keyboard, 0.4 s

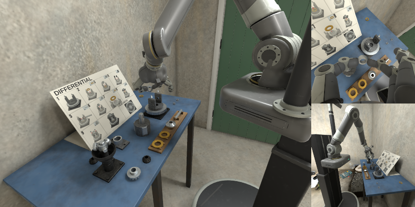R -46 308 724, -17 79 59, 94 -5 34, 21, tips 0 -24 158, 30 95 176, 0 20 160, -30 95 176. Base. Camera 520, -3 47 88, 100 7 0

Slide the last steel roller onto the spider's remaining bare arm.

> a30 f2 s74 i8 q3 j4 x15 thumb 0 -3 1 index 0 8 -4 middle 0 3 0 ring 0 8 -3
